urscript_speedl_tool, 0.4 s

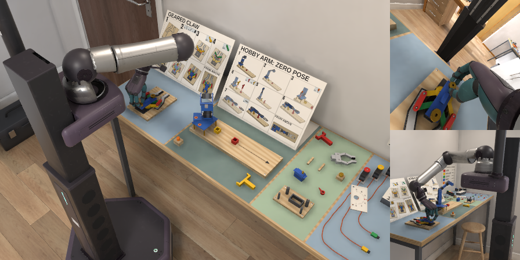R -281 1195 1342, 0 100 0, -53 0 -85, 15, tips 15 32 124, 23 62 125, 6 62 124, -10 40 59, -21 40 54. Base. Camera 1248, -2 72 70, 100 3 0

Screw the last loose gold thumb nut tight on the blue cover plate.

speedl(in_tool([0.002, 0.000, 0.000, 0.00, 0.01, 2.03]), a=5)
rq_move(254)
set_thumb([0.000, 0.000, 0.000])
set_index([0.000, 0.000, 0.000])
set_middle([0.000, 0.000, 0.000])
set_ring([0.000, 0.003, -0.006])
set_little([-0.002, 0.004, -0.007])
set_base([0.000, 0.000, 0.000])
